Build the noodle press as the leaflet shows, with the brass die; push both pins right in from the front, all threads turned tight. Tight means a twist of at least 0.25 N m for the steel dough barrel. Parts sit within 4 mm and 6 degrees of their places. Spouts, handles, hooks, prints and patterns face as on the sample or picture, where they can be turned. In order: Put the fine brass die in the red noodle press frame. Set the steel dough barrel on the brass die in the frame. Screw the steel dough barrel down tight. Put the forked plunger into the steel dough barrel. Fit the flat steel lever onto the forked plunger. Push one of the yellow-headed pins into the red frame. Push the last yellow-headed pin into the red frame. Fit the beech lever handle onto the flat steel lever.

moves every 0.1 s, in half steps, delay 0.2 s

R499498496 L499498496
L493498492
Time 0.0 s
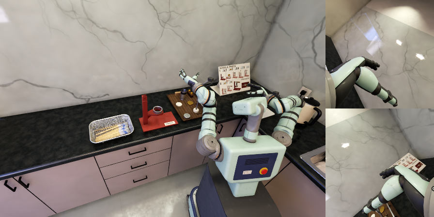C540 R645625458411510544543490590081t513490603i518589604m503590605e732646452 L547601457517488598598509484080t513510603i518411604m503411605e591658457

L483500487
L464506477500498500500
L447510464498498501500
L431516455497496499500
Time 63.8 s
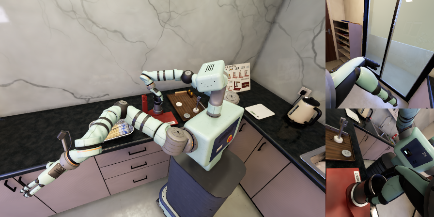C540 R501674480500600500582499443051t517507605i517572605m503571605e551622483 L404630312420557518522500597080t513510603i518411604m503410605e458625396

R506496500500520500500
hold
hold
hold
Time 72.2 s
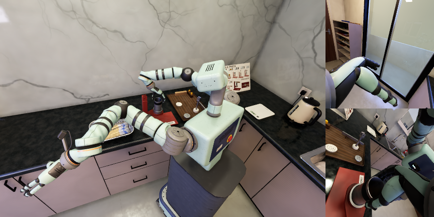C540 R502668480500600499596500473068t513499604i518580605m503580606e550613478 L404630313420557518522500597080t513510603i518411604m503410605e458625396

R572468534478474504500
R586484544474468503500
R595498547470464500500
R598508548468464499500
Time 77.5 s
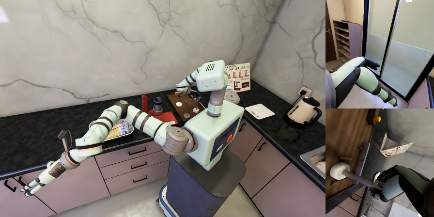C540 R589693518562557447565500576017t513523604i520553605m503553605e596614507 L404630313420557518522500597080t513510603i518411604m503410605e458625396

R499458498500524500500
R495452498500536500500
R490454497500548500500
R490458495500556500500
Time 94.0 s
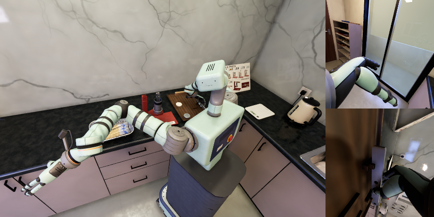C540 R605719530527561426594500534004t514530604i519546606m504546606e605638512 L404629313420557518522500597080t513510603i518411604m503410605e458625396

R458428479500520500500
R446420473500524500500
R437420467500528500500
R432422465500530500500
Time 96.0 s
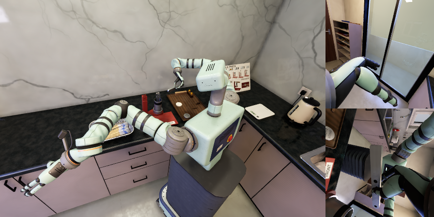C540 R527648492445562444571500430004t514530604i519546606m504546606e600612508 L404630313420557518522500598080t513510603i518411604m503410605e458625396

R415480454499540503500
R415488454498538501500
R426492459498534501500
R439494467501528502500
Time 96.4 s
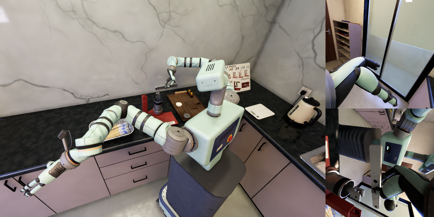C540 R507644483432562461549500413004t514530604i519546606m504546606e595611506 L404630313420557518522500598080t513510603i518411604m503410605e458625396

R460494476501520502500
R478494485501512502500t501529485m500490495e489492493
R493494492499506503500
R501496497
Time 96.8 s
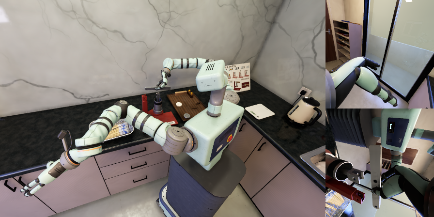C540 R497644478427562472535500406004t514530604i519546606m504546606e591609505 L404630313420557518522500597080t513510603i518411604m503410605e458625396

R503496501500502500500
hold
hold
hold
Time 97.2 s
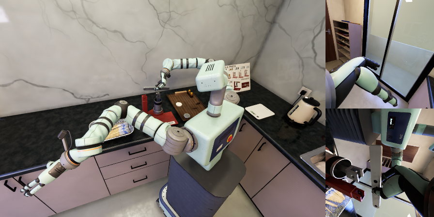C540 R496644478426562473534500406004t514530604i519546606m505546606e591609505 L404630313420557518522500597080t513510603i518411604m503410605e458625396

hold
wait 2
R506496500
hold
hold
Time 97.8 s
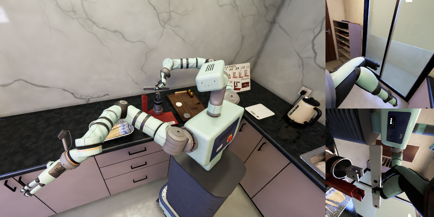C540 R497644478426562473534500406004t514530604i519546606m505546606e591609505 L404630313420557518522500597080t513510603i518411604m503410605e458625396

hold
R504502499500496500500
R502508499497494499500
R502514499495492498500
R501520497495490498500
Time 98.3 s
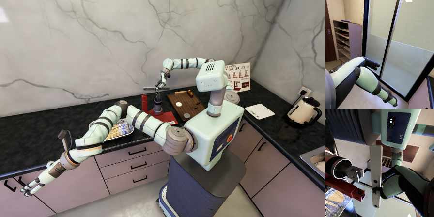C540 R497645478427562472536499407004t514530604i519546606m505546606e590610505 L404630313420557518522500597080t513510603i518411604m503410605e458625396

R502522499497492499500
R504520499
R504520499
R504518499
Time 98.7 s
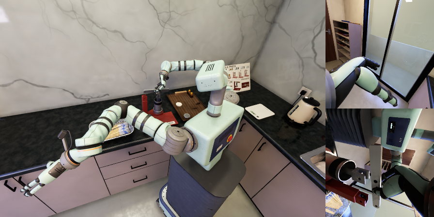C540 R496650478429562466541496409004t514530604i519546606m505546606e588614505 L404630313420557518522500597080t513510603i518411604m503410605e458625396

R504516499
R504516499
R504512499
R504510501500500500500
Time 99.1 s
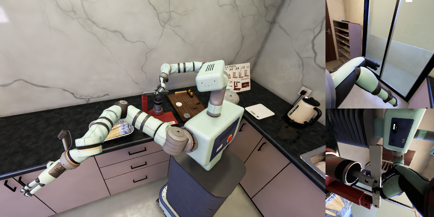C540 R496655478429562465541496409004t513530604i519546606m505546606e587616506 L404630313420557518522500597080t513510603i518411604m503410605e458625396

hold
hold
Rt505530485i497480490
R503500501
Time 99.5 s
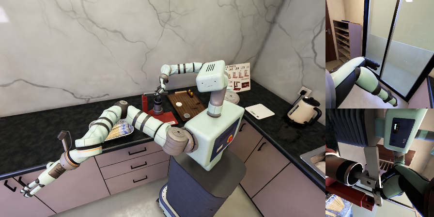C540 R496656477429562465541496409004t512529604i518545606m505546606e587617506 L404630312420557518522500597080t513510603i518411604m503410605e458625396

hold
hold
hold
R504494501
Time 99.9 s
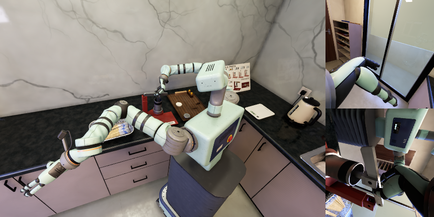C540 R496656477429562465541496409004t512529604i519545606m505546606e587617506 L404630312420557518522500597080t513510603i518411604m503410605e458625396

R504490501
R503486501500502500500
R503486501500506500500
R506488498500508500500
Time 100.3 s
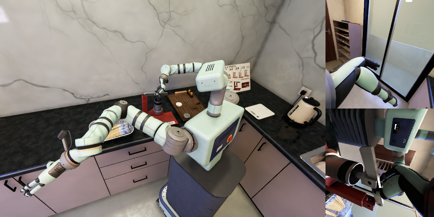C540 R496656478429562466540496409004t513529604i519545606m505546606e587616506 L404630313420557518522500597080t513510603i518411604m503410605e458625396

R506494498500510500500
R504500501501508502500
R504506501
R503508501500502500500t505530485
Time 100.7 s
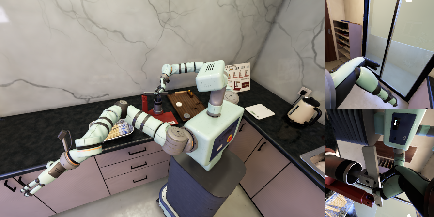C540 R496655478427561471534496406004t513529604i519545606m505546606e590616507 L404630312420557518522500597080t513510603i518411604m503410605e457625396

R503508501
hold
hold
R504498499
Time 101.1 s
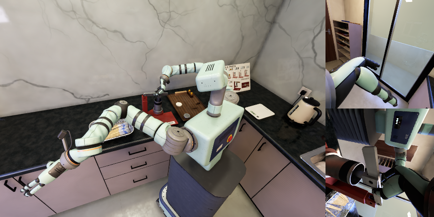C540 R496657478427562471534496406004t513529604i519545606m505546606e590617507 L404630313420557518522500597080t513510603i518411604m503410605e458625396

hold
hold
R504496501
hold
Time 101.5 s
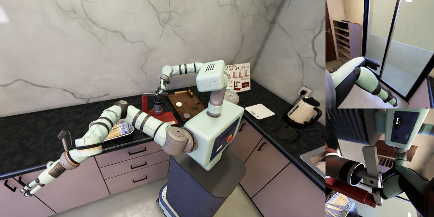C540 R496657478427562471534496406004t513529604i519545606m505546606e590617507 L404630313420557518522500597080t513510603i518411604m503410605e458625396

Rt506530484
hold
R504500501
R504506501
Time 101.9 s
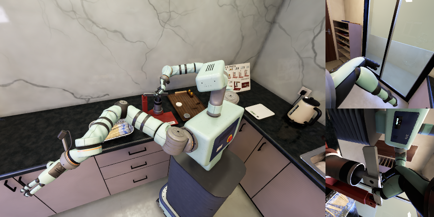C540 R496657478427562471534496406004t514529604i519545606m505547606e590617507 L404630313420557518522500597080t513510603i518411604m503410605e458625396

R504510499
R502512499
R500508500
R500504500
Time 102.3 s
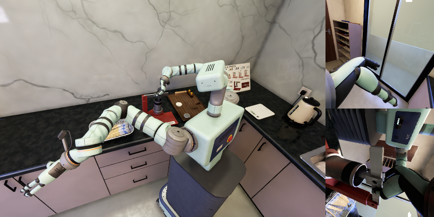C540 R496659478427561471534496406004t513529604i519545606m505547606e590618507 L404630313420557518522500597080t513510603i518411604m503410605e458625396

R497504499
hold
hold
hold
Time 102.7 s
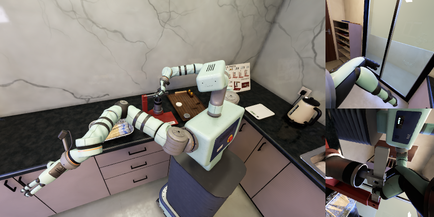C540 R496660478427561471534496406004t513529604i519545606m505547606e589618507 L404630313420557518522500597080t513510603i518411604m503410605e458625396

hold
R502498499
hold
R500498500
hold
R504496499
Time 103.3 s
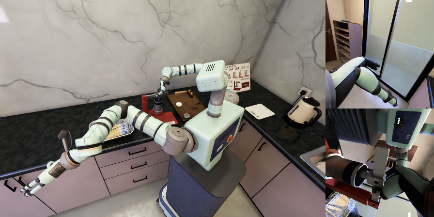C540 R496659478427562471534496406004t513530604i519545606m505547606e589618507 L404630313420557518522500597080t513510603i518411604m503410605e458625396

hold
hold
hold
Rt506528486i497480490
R502500499t503514495i498490496m499495498
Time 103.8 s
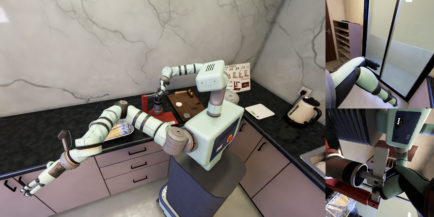C540 R496659478427562471534496406004t514529604i519545606m505547606e590618507 L404630313420557518522500597080t513510603i518411604m503410605e458625396

R499502498t499500500i501500500m500501500
R497502499t500499500i501501500
Rt500499500i500502500m501502500
Rt501499500m501502500
Rt501497500i500503500m500503500
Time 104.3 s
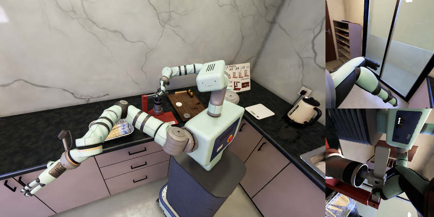C540 R496660478427562471534496406008t513527604i519548606m505549607e589618507 L404630313420557518522500597080t513510603i518411604m503410605e458625396

Rt500492500i500511499m500510499
Rt499490500i499514498m499511499
Rt499494500i499510499m499508499
Ri499504500
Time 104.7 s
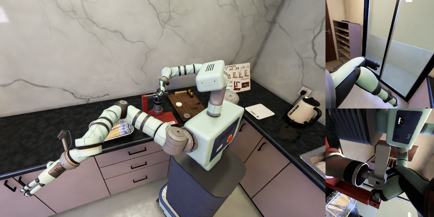C540 R495660478427562471534496406027t513519604i519559605m505559606e589618507 L404630313420557518522500597080t513510603i518411604m503410605e458625396

hold
Ri500499500
Ri500499500
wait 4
R504490501t500496500i500504500m500503500 L504484499497498503500t500497501i500503501m500503500
R507482502t500495500i500506500m500505500 L508470497494496508500t500495501i500505501m500505500
